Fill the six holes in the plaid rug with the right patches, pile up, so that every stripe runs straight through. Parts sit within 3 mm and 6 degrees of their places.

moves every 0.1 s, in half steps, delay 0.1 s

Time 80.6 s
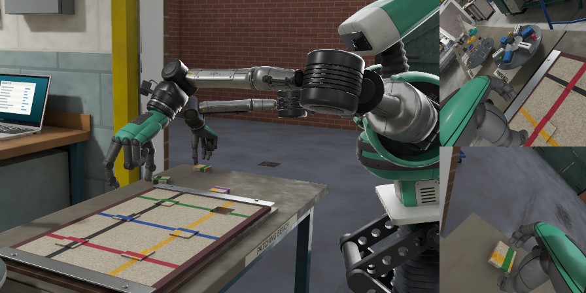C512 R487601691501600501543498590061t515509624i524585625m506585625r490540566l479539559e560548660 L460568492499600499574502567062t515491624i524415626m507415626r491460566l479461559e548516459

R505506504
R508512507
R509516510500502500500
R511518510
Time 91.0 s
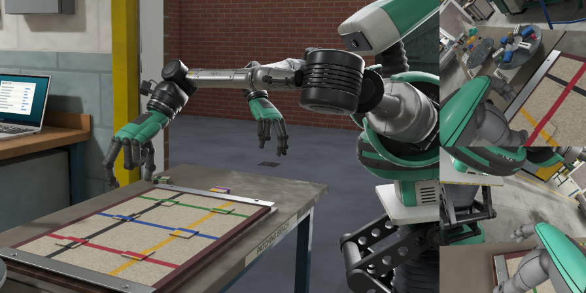C512 R541569598500600498537498407088t515495625i524598626m506598626r490540566l479539559e590519680 L460568492499600499574502567062t515491624i524415626m507415626r491460566l479461559e548516459

R547492543501526498500
R534496531501518498500
R518500517501510498500
R506500506
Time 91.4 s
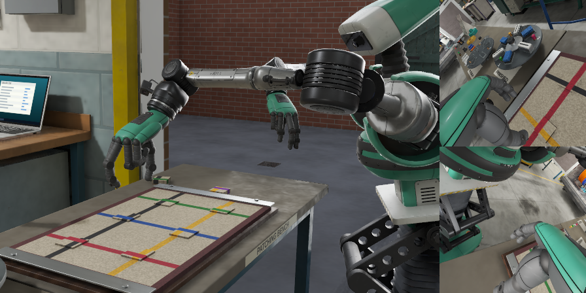C512 R550568606500600498521498402088t515495625i524598626m506598626r490540566l479539559e603525685 L460568492499600499574502567062t515491624i524415626m507415626r491460566l479461559e548516459

hold
hold
hold
hold
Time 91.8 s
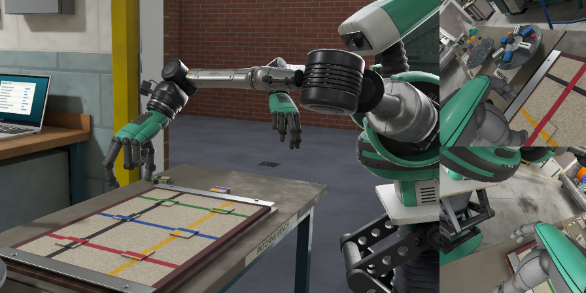C512 R551568606500600498520498402088t515495625i524598626m506598626r490540566l479539559e603525685 L460568492499600499574502567062t515491624i524415626m507415626r491460566l479461559e548516459

hold
hold
hold
hold
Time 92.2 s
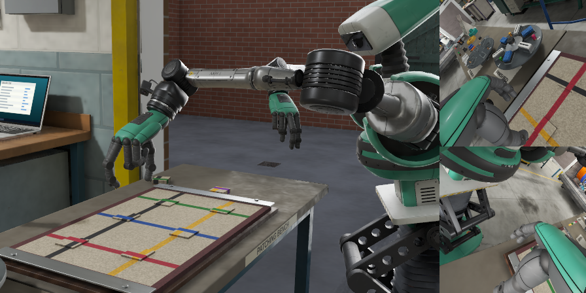C512 R551568606500600498520498402088t515495625i524598626m506598626r490540566l479539559e603525685 L460568492499600499574502567062t515491624i524415626m507415626r491460566l479461559e548516459

hold
hold
hold
hold
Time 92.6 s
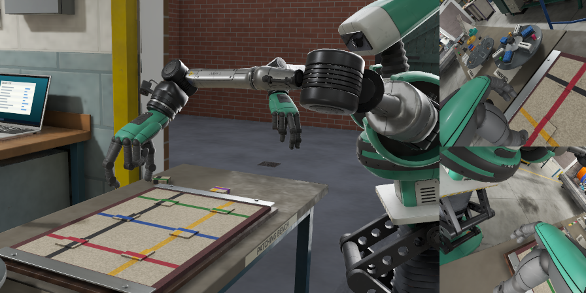C512 R551568606500600498520498402088t515495625i524598626m506598626r490540566l479539559e603525685 L460568492499600499574502567062t515491624i524415626m507415626r491460566l479461559e548516459

done
